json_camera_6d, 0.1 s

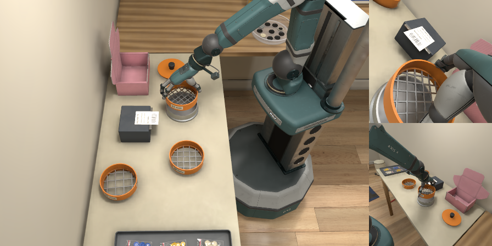R -14 -111 1335, -1 60 80, -98 15 -12, 96, tips 14 -23 117, 21 112 121, 4 111 122. Base. Camera 1904, 1 -60 -80
{"arm": {"position": [-0.014, -0.111, 1.335], "rotation": [0.193, 0.787, -0.586, -0.981, 0.148, -0.124], "gripper": 0.096, "thumb": [0.014, -0.023, 0.117], "index": [0.021, 0.112, 0.121], "middle": [0.004, 0.111, 0.122]}, "base": [0.000, 0.000, 0.000]}

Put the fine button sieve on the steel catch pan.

{"arm": {"position": [-0.015, -0.111, 1.341], "rotation": [0.192, 0.790, -0.582, -0.981, 0.147, -0.124], "gripper": 0.096, "thumb": [0.013, -0.017, 0.119], "index": [0.020, 0.097, 0.126], "middle": [0.005, 0.105, 0.123]}, "base": [0.000, 0.000, 0.000]}
